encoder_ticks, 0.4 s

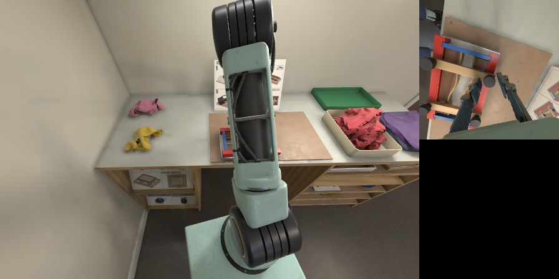R joints -1 38 -24 97 19 49 39, 528 -144 94, 0 0 -100, 94 35 0, 44. Torso joints 379. Base. Camera -6 117 670, 62 -15 -77, -24 -97 0
2034,2477,1780,3153,2262,2604,2492,44,379,0,0,2048

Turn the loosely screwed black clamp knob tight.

2139,2458,1926,3152,2142,2591,1959,44,379,0,0,2048
